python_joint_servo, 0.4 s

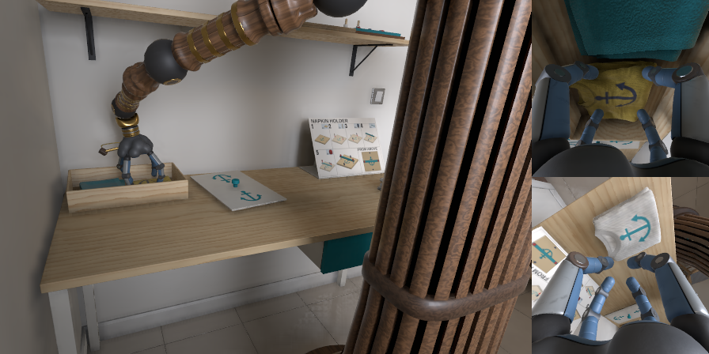R joints 95 84 -104 122 85 -78 -83, 465 -488 259, 0 14 -99, -35 93 13, 41, tips 0 -30 179, 30 0 179, 0 30 179, -29 0 179. L joints 50 68 -98 38 94 -69 -142, 757 566 48, 1 -19 -98, 64 75 -14, 109, tips 0 64 178, 65 0 179, 0 -64 179, -65 0 179. Torso joints 505. Base. Camera -528 668 498, 85 -41 -32, -41 -91 7
right.servo_j([1.655, 1.472, -1.807, 2.129, 1.484, -1.355, -1.451])
right.gripper.move(0.041)
right.move_thumb(0.000, -0.030, 0.179)
right.move_index(0.030, 0.000, 0.179)
right.move_middle(0.000, 0.030, 0.179)
right.move_ring(-0.029, 0.000, 0.179)
left.servo_j([0.865, 1.183, -1.710, 0.670, 1.634, -1.205, -2.483])
left.gripper.move(0.109)
left.move_thumb(0.000, 0.064, 0.178)
left.move_index(0.065, 0.000, 0.179)
left.move_middle(0.000, -0.064, 0.179)
left.move_ring(-0.065, 0.000, 0.179)
torso.move(0.505)
base.move(0.000, 0.000, 0.000)

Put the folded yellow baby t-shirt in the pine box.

right.move_index(0.031, 0.000, 0.179)
right.move_ring(-0.030, 0.000, 0.179)
left.servo_j([0.848, 1.173, -1.702, 0.635, 1.635, -1.201, -2.502])
left.move_thumb(0.000, 0.064, 0.179)
left.move_index(0.064, 0.000, 0.179)
